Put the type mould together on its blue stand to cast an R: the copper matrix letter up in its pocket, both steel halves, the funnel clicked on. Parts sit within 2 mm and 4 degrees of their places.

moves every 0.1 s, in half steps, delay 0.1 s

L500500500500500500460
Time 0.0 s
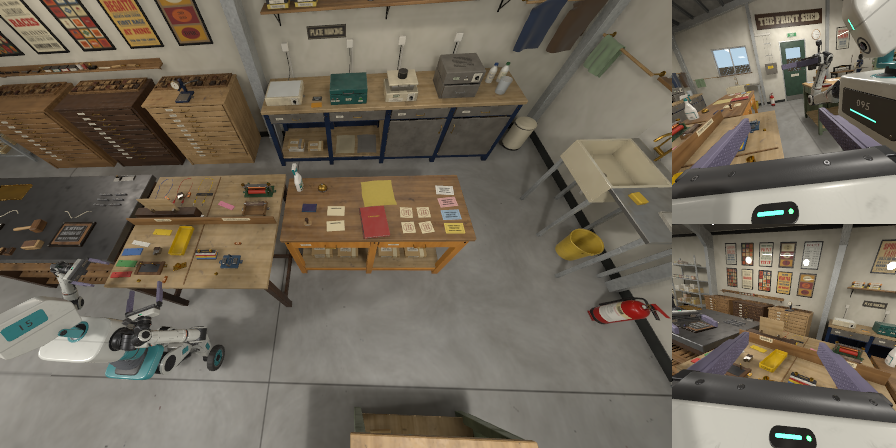C560 R226800333463507593593502536128e276865280 L126822359599507484484498401128e041876327

L495504505499496504460
L487512513498488509460
L478518521499480515460
L472524529498476519460
L469526534497474521460
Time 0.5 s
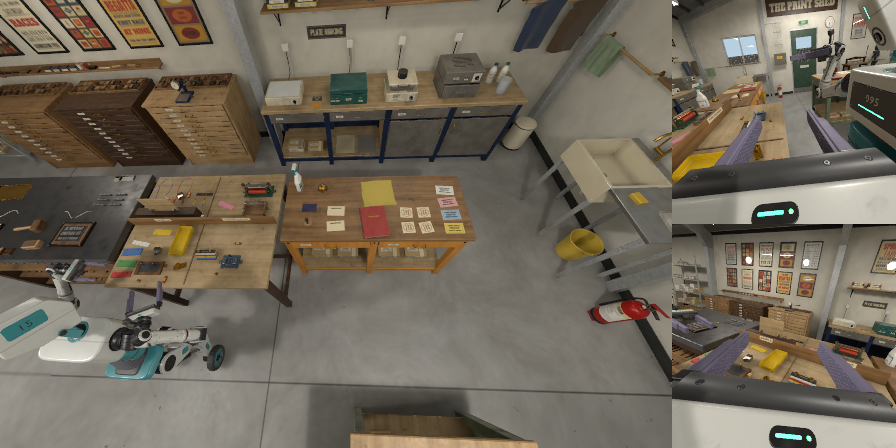C560 R226800333463507593593502536128e276865280 L122825362599515495495496400073e037875325

L467528534495472522478
L465528533497470521500
L465528533497472521500
L465528533497472521500
L465528533495472522500
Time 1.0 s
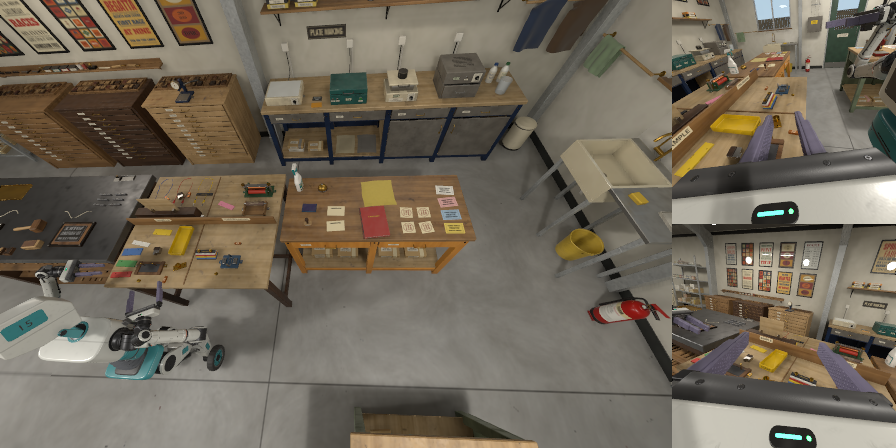C560 R226800333463507593593502536128e276865280 L113832371592535520523494403040e027868318

L462528531495472522500
L462528531493472522500
L462528531490470521500
L462528531490470521500
L460528530490472519500
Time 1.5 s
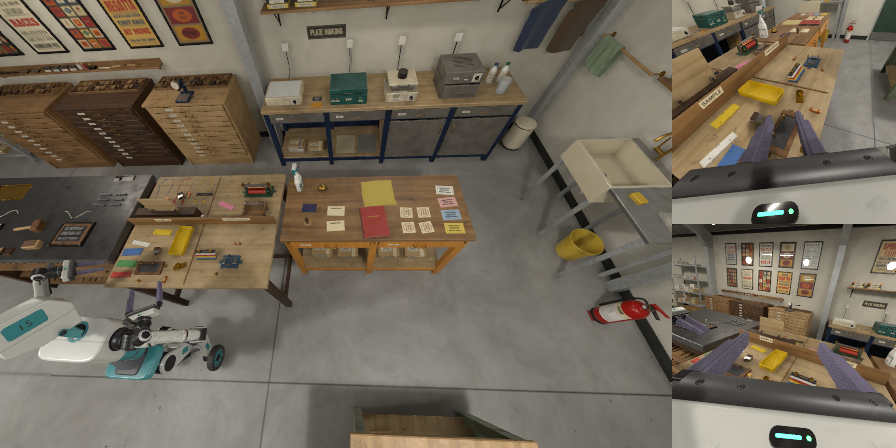C560 R226800333463507593593502536128e276865280 L103840380574554540550495413040e020859314

L460528530488472517500
L459526528486472518500
L461526528485472516500
L461526526485472516500
L461526526483472516500
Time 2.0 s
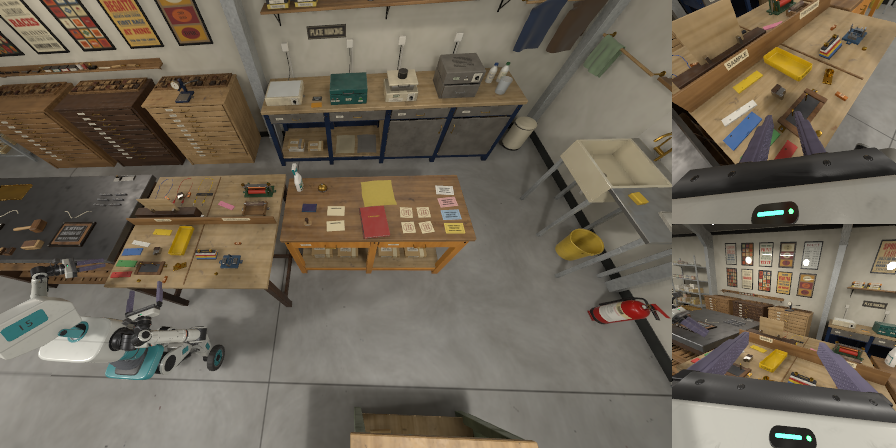C560 R226800333464507593593502536128e276865280 L092848388552570548571495430040e019853315

L461526526483470516500
L461526526485470516500
L462524523485472514500
L464524523485474514500
L470520519487478513500
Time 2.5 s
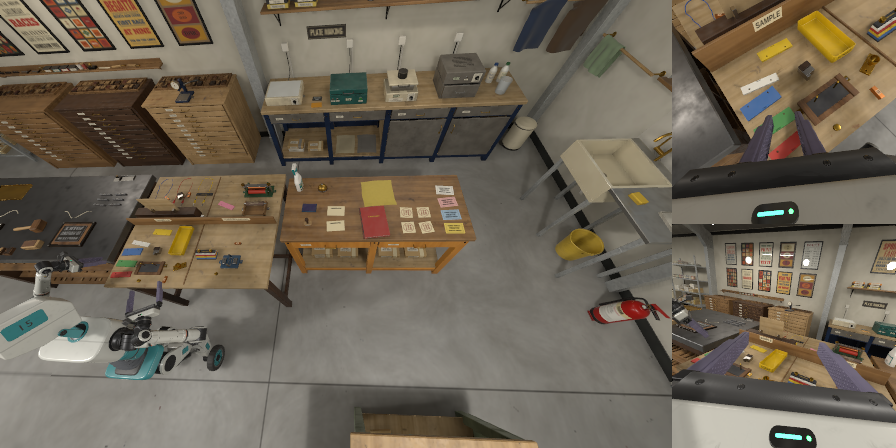C560 R226800333464507593593502536128e276865280 L082854394530582548587497450040e023849322

L476514514490484511500
L485508508495490505500
Le498494499
hold
hold
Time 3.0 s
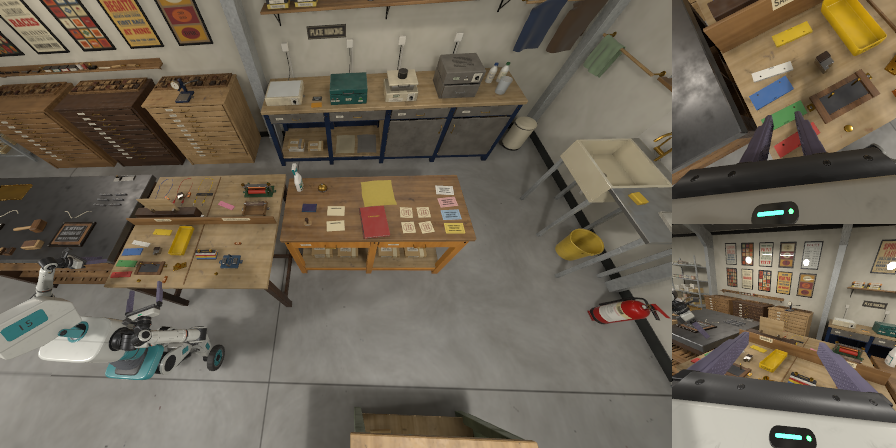C560 R226800333464507593593502536128e276865280 L077857398518588544593500462040e025847326

hold
B500500496
B500500487
B500500475
L502500500 B500500462
R501500498 L502500501 B500500450
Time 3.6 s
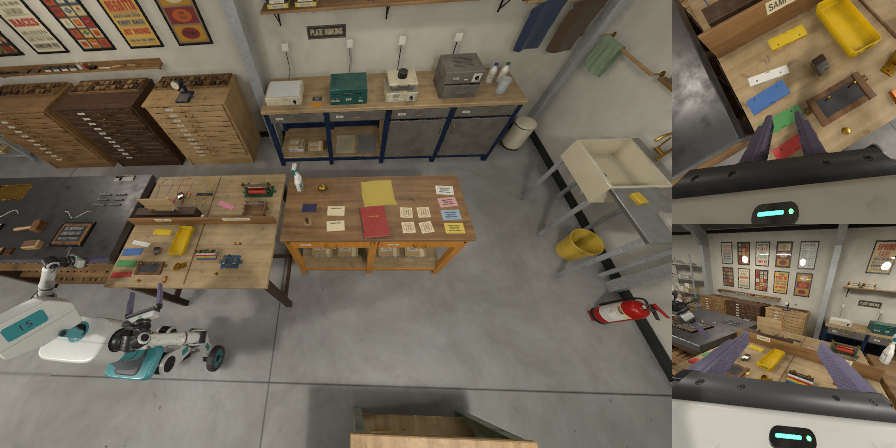C560 R229800330467507594594502533128e277865274 L082857400520588544591500459040e027846330

L502500501 B500500441
L502500500 B500500434
L502500500 B500500429
B500500426
R502500500 B500500426
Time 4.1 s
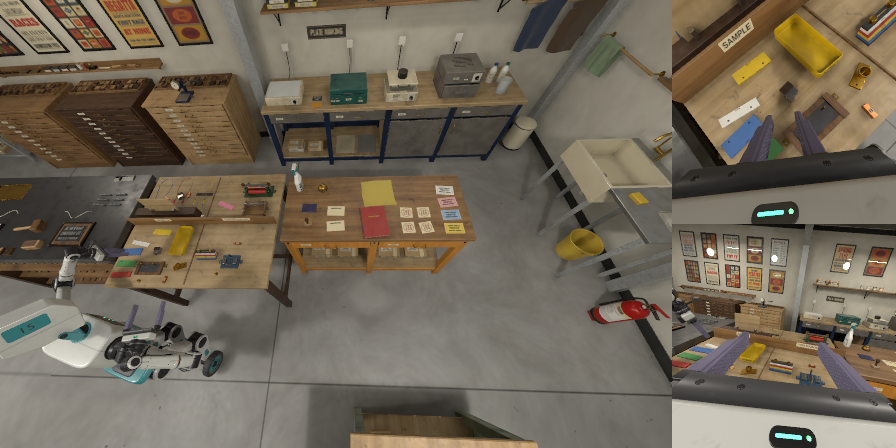C560 R242800308490507599599502510128e276865244 L116857411529588538579500439040e047846355

B500500427
B500500431
B500500437
B500500446
R499500502 B500500456
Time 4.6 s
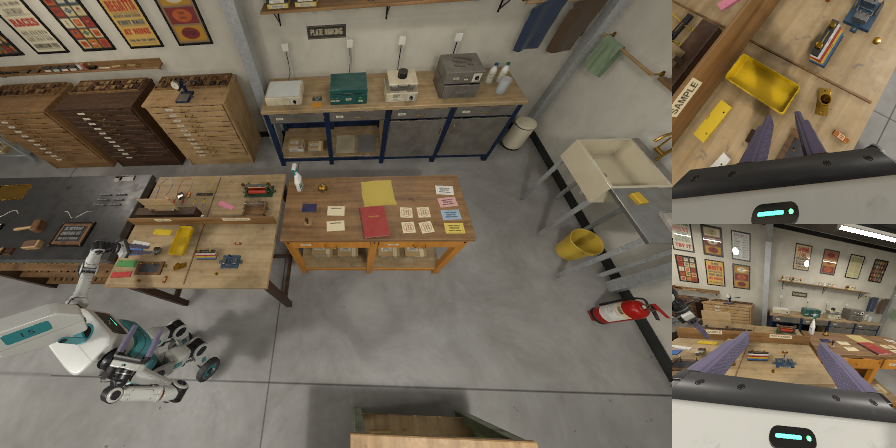C560 R251800283514507599599503486128e267865209 L153857413538588530562500421040e075846378

L498500500 B500500467
B500500479
L498500500 B501500490
R499500502 L496500501 B507500491
B518500479
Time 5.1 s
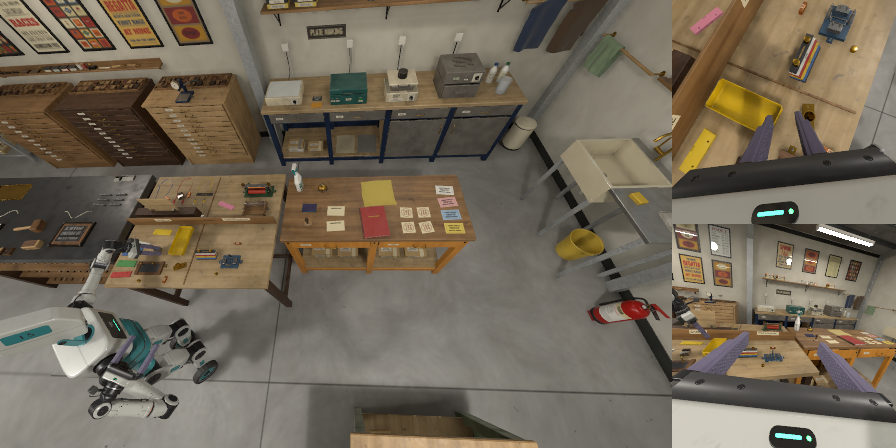C560 R253800268527507596596502472128e260865196 L173857411541588524551500414040e089846385

L504502501 B531499463
R506502501 B543498449
B552497439
B556497433
L502500500 B558496430
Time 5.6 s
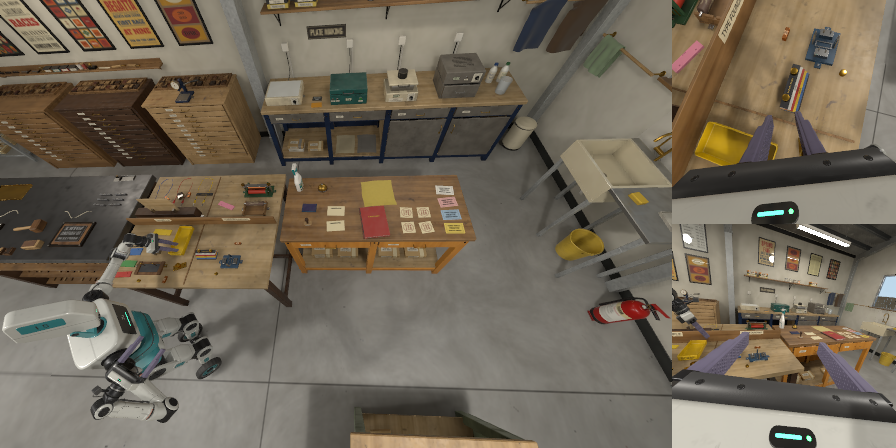C560 R265799265542507591591502458128e262865192 L208857418545588518537500407040e120846405

L502500500 B557496431
B553497437
B545498446
B535498457
L496496499 B523499471
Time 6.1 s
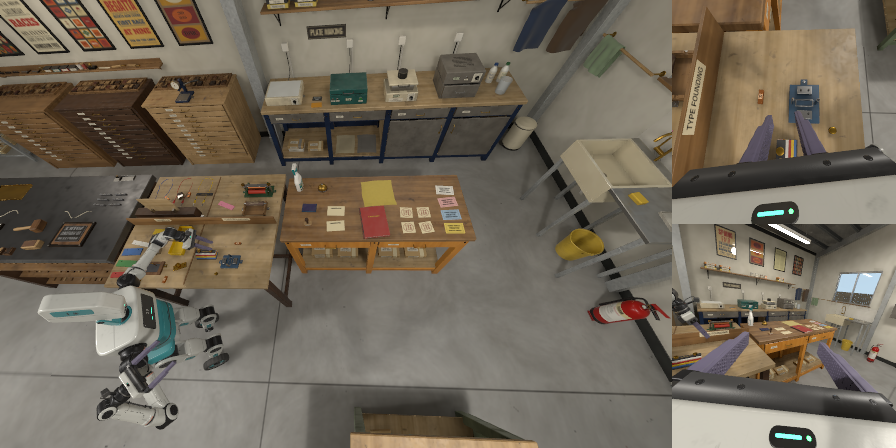C560 R285800256563507578578503437128e263865186 L267858418547588506513500401040e179846427

R498500499 B510500487
R497498503 L494498501
hold
hold
R502502500
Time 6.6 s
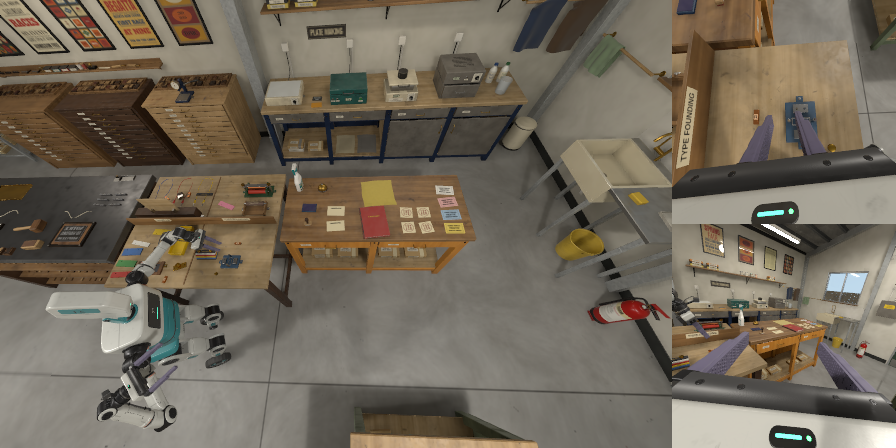C560 R288799253567507574574502433128e263865184 L278857415548588504508500400040e191846429

hold
hold
hold
R516520509493500506500 L507518521500502500500
R534542521484500512500 L512538542500506500500
R548558530479500517500 L516556562500510500500
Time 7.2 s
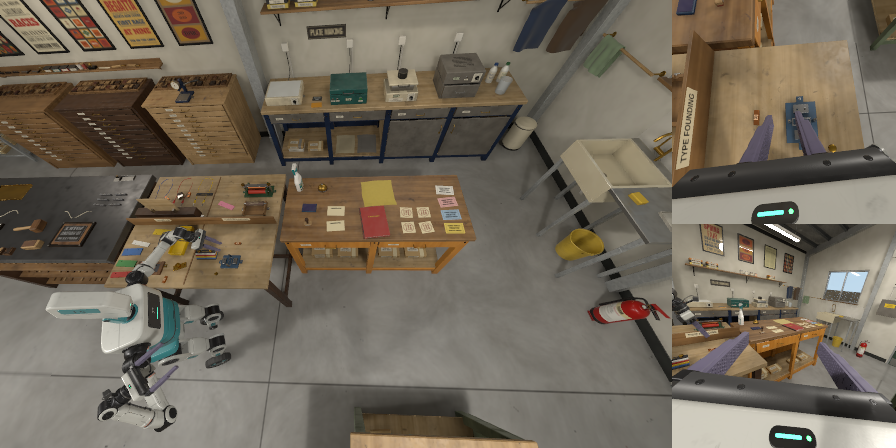C560 R289801254566510574574502433128e262865184 L279859417548588503507500400040e190847429

R557570534476500522500 L519564574500510500500
R562576535473500525500 L520566577500510500500
R563576534472498523500 L519562572500510500500
R561576533472498523500 L516550558502508500500
R561576533472500523500 L511534540502506500500
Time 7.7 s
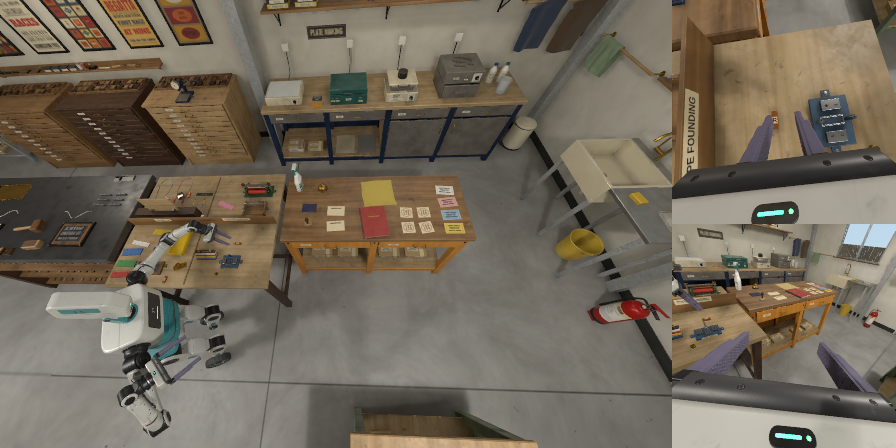C560 R304820263561539569575502434128e259859180 L284875436548588498497499400040e186852429

R561574533472500523500 L505518519
R561574531472500523500 L501506506
R561574531472500523500
R559572531474500522500e507340523
R558570530474500520500e526356549
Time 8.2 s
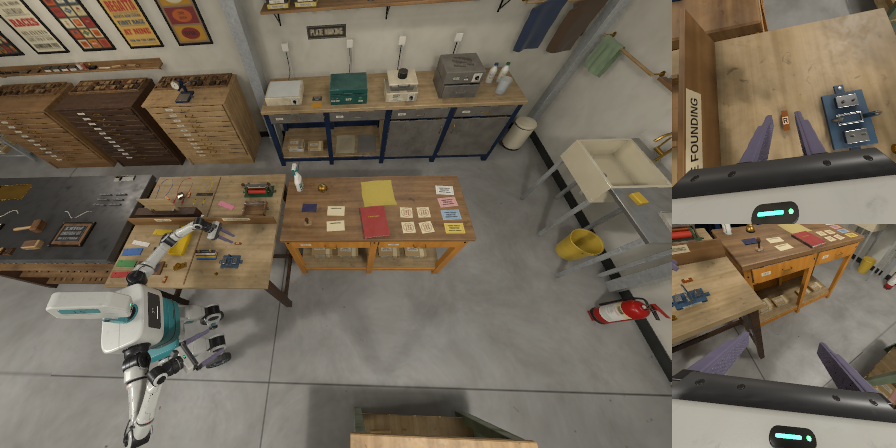C560 R321841272548569555575501434128e258828175 L285880441548588498495500400040e187853429

R554566528476500520500
R543550525481500515500
R531532517488500509500
R516514509
hold
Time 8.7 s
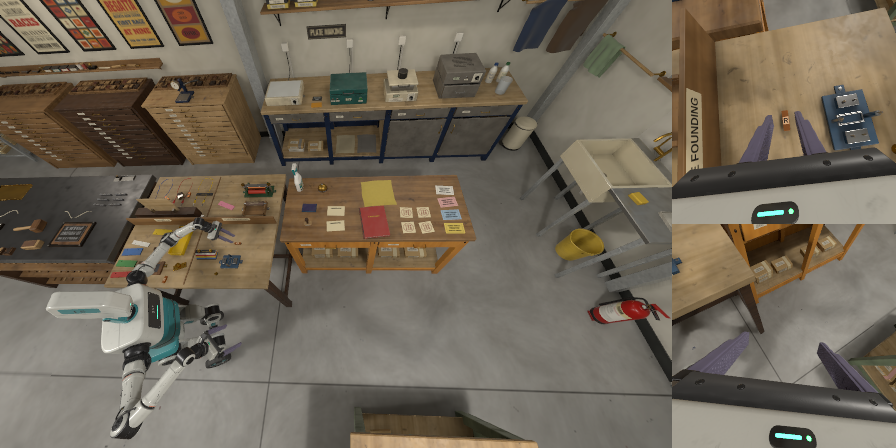C560 R334857279535585539575500434128e267800191 L285880442548588498495500400040e186853429

R500498500500500500500
hold
R500500502
L502504500
L506524499
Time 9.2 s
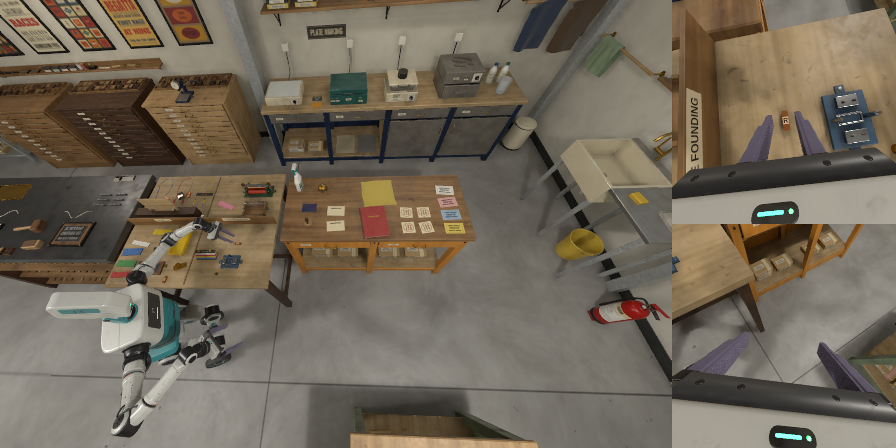C560 R334857279534586539575500434128e268799192 L285880442548588498495500400040e186853429

L510548500
L515560501
L514560499
L508548498
L502532500500500498500
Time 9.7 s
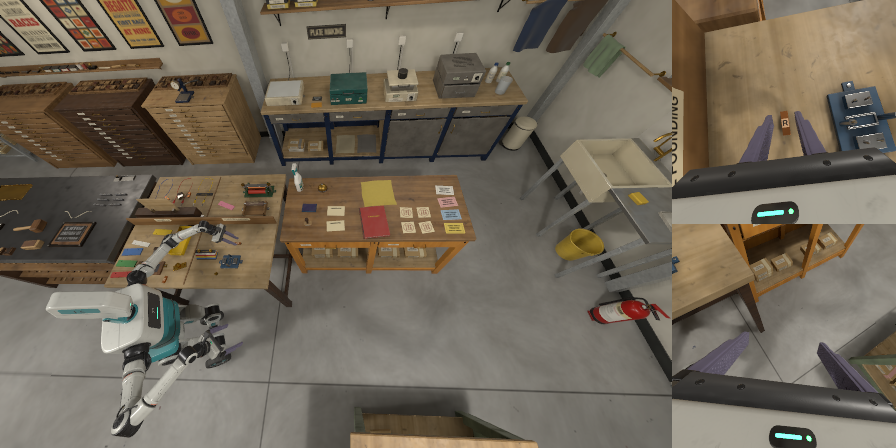C560 R334857279534586539575500434128e268799192 L288892441548588498495500400040e186857428

L500516500
hold
hold
L500500500500500500467
hold
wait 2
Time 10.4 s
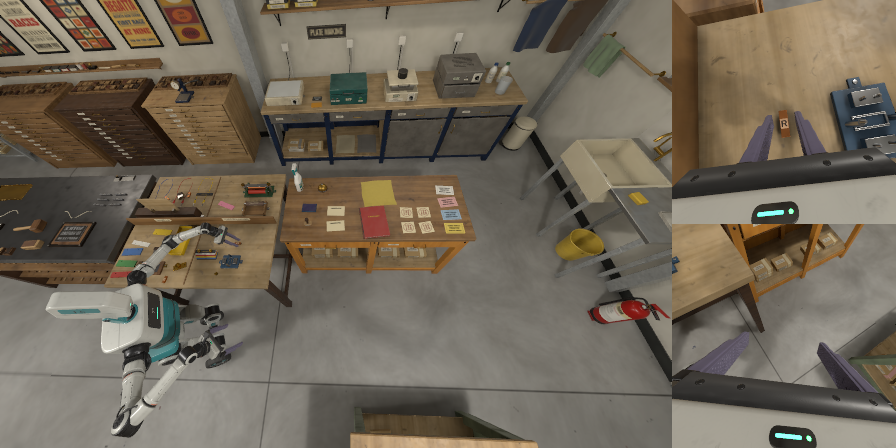C560 R334857279534586539575500434128e268799192 L289897441548587497495500400040e185858428

hold
hold
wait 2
L500496500
L500476500
L500452500
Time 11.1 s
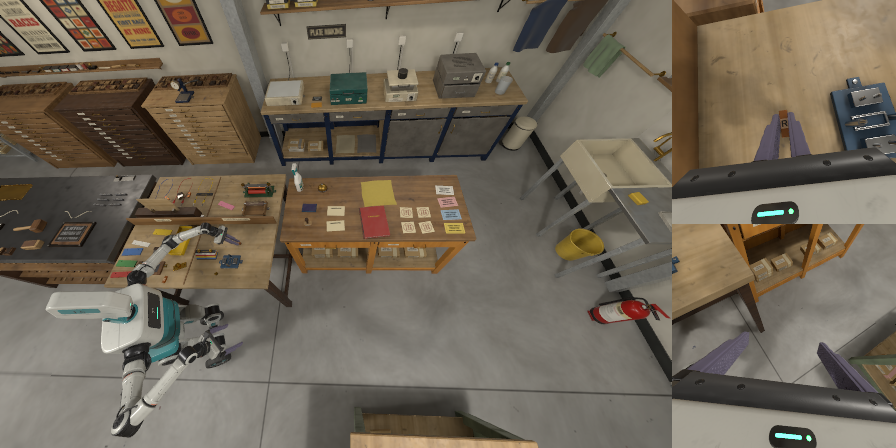C560 R334857279534586539575500434128e268799192 L288896441548588497495500400015e185858428

L498430500
L494420499
L494428499
L496446501
L498472500
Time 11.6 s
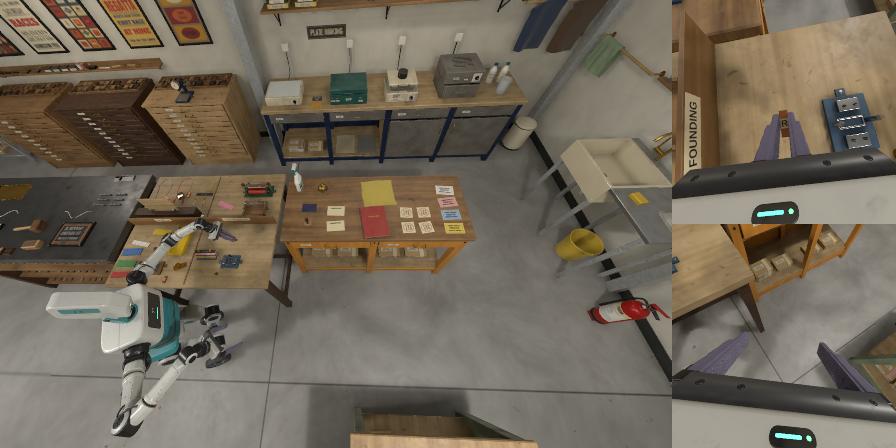C560 R334857279534586539575500434128e268799192 L287879441548587497495500400015e188852429

hold
L500500500
hold
L500500500500498500500
L501500494500490500500
L499500486500482500500
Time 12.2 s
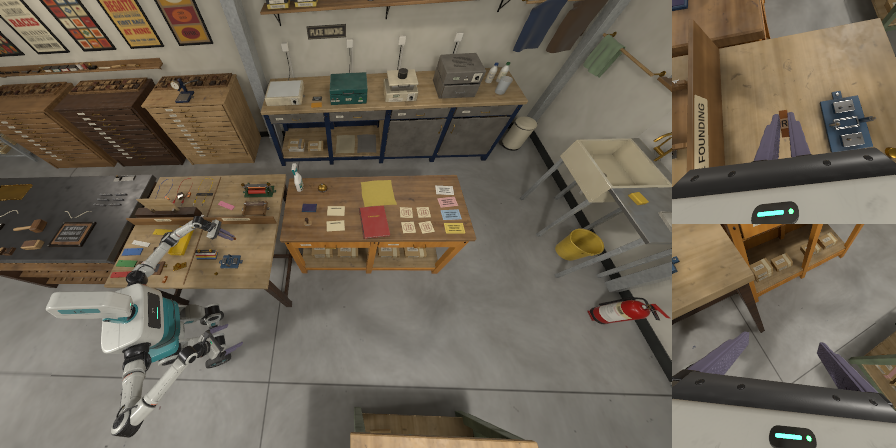C560 R334857279534586539575500434128e268799192 L287875441548587498496500400015e189851429

L497500480500474500500
L496500476500468500500
L496500474500464500500
L498498474500464500500
L498500474498464500500
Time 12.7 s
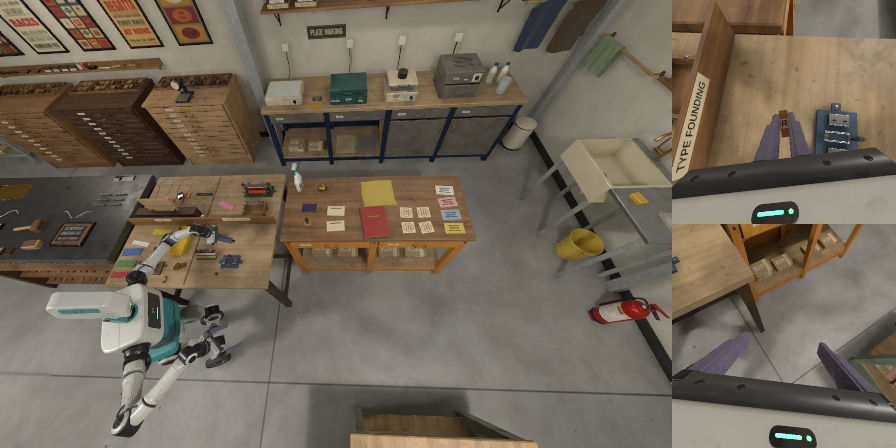C560 R334857279534586539575500434128e268799192 L287876435547587512525500403015e188852429

L496500472498464500500
L496498472500462500500
L496498472500462502500
L496500474500464502500
L496500474500464500500
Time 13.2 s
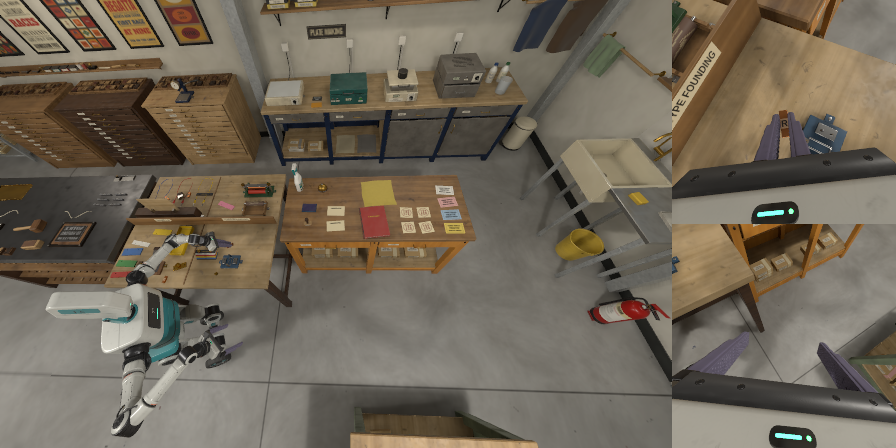C560 R334857279534586539575500434128e268799192 L286875428539588527557500418015e195853427

L494500473500464500500e531486493
L493500471500464500500e526468498
L494500473498464500500e530466495
L493500471498464500500e531466493
L493500471500464500500e533466490
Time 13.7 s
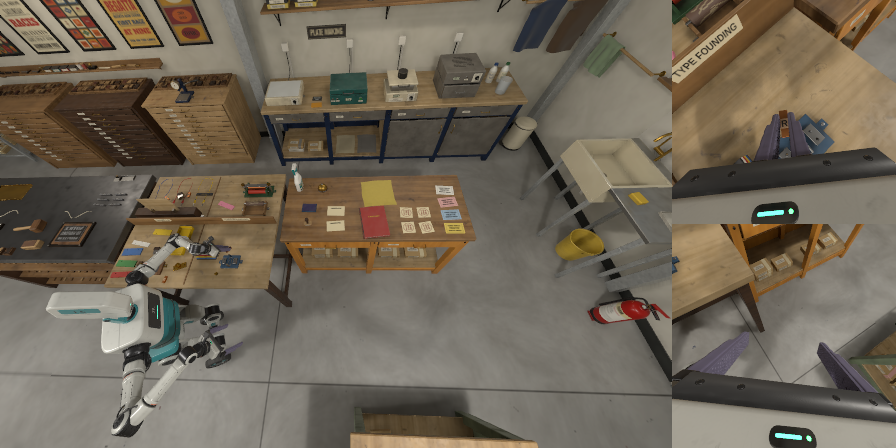C560 R334857279534586539575500434128e268800192 L284876420528588539581500442015e203848425

L493500471500462500500e536462487
L493500471498462500500e536462486
L493498471500464500500e535464484
L493498471500464500500e533462484
Re500500500 L493500471500464500500e530458481
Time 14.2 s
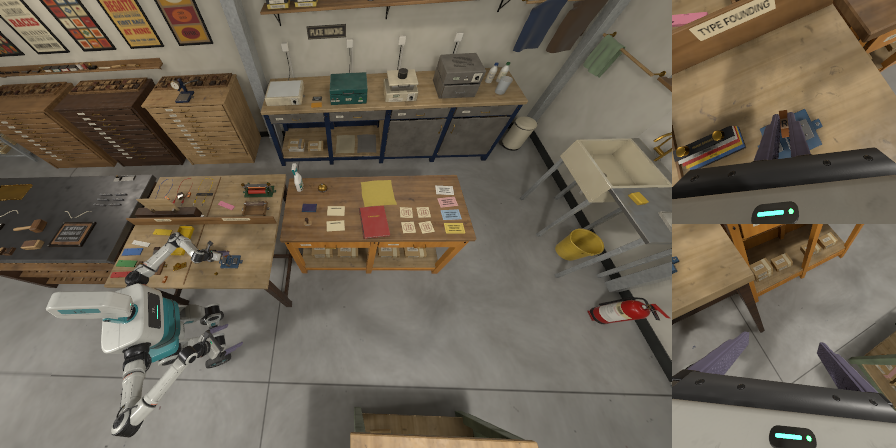C560 R334857279534586539575500434128e268800192 L282876412512588547596501473015e213838422

L494508473500466498500e526460481
L495520477500472498500e519474485
L496538484498482500500e512490491
L499554494e503494497
L500558498e498490500
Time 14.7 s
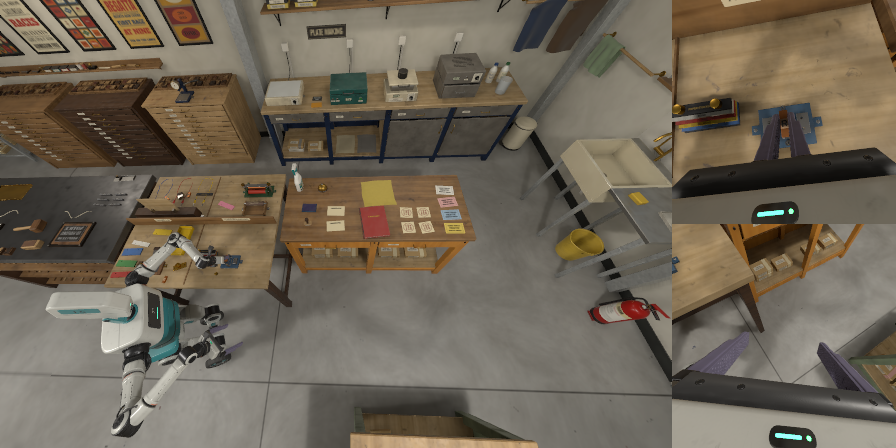C560 R334857279534585539575500434128e268799192 L281882406501588548600500498015e219830417

L500546500e498492500
L500524500e500498500
Le500500500
hold
hold
hold
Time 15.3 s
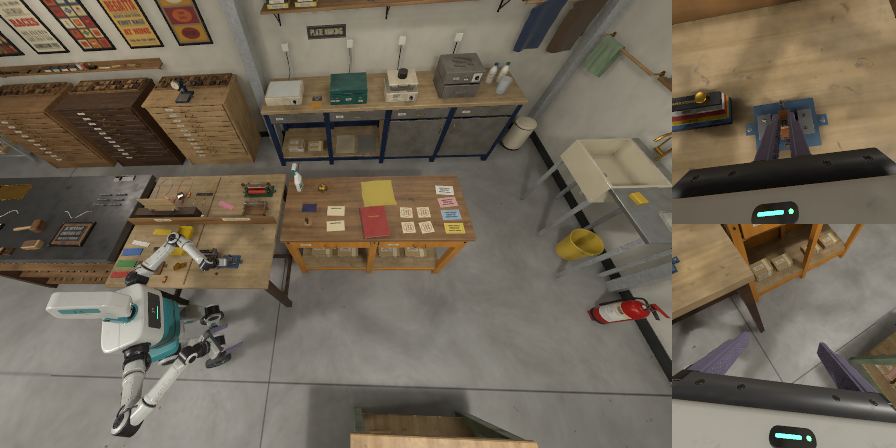C560 R334857279534586539575500434128e268800192 L281890407501588548600500498015e219829418

L500502498
L501508498501500498500e501490498
L502510500e501488498
L500508500e501490498
L500508500
L500508500
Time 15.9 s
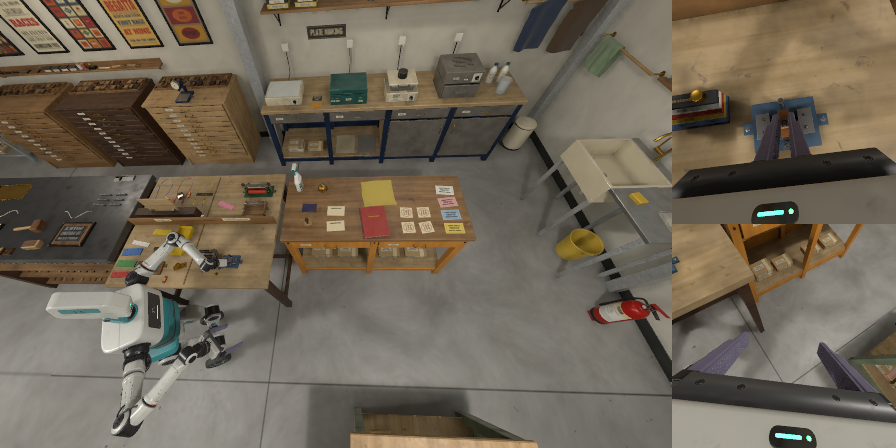C560 R334857279534586539575500434128e268799192 L281892406502588548600499498015e219827417

L500508500
L500508500
hold
hold
L500504500500500500510
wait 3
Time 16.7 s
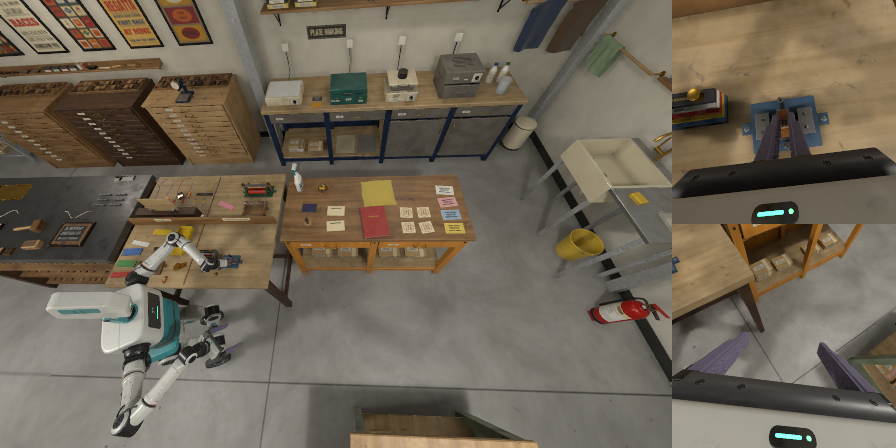C560 R334857279534585539575500434128e268800192 L281894406502588548600499498015e219828417

hold
hold
L500484498
L500460498
L501442496500502500500e495450495
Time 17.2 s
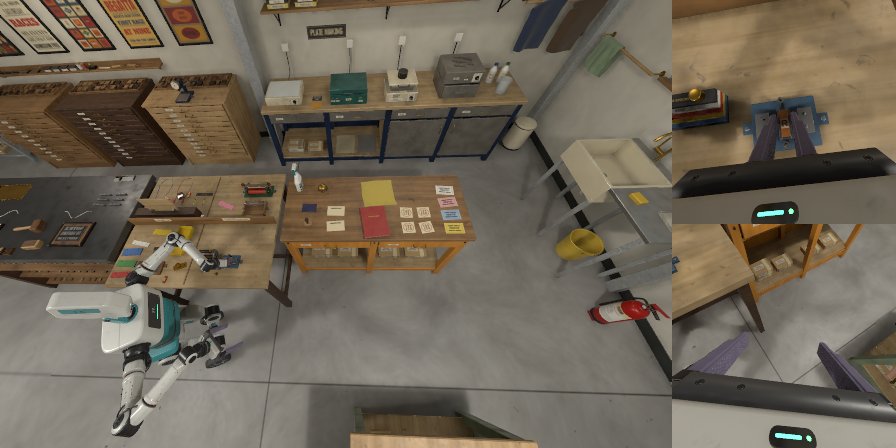C560 R334857279534586539575500434128e268800192 L281892406502588548600499498025e219827417

L503438493500508500500e496440491
L505446486502518501500e492446492
L508462482502528501500e492462494
L511472477504534499500e486474501
L511476477503536497500
